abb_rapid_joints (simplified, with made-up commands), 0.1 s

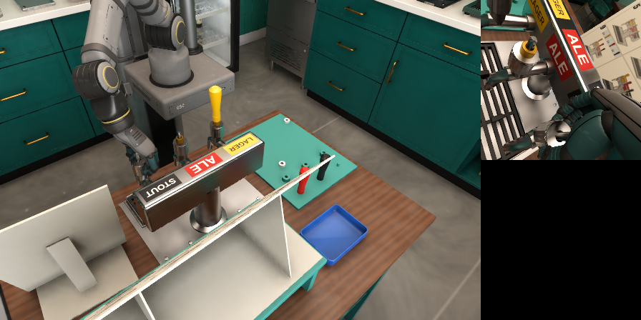R joints 56 32 16 85 11 56 -73, 419 -292 204, -28 -14 -95, 87 38 -31, 31, tips 14 17 104, 20 60 105, 5 61 105. Torso joints 554. Base. Camera 968 -458 747, -54 46 -71, 63 77 2
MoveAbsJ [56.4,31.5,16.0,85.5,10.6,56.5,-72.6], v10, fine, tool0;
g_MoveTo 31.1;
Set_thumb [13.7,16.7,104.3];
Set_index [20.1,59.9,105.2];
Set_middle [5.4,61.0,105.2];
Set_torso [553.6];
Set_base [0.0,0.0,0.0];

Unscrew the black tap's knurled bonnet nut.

MoveAbsJ [58.7,39.0,22.3,75.0,5.0,72.0,-103.3], v500, fine, tool0;
g_MoveTo 16.5;
Set_thumb [11.8,32.7,100.3];
Set_index [18.9,51.0,103.2];
Set_middle [5.2,52.9,102.9];
Set_base [0.1,-0.1,0.0];
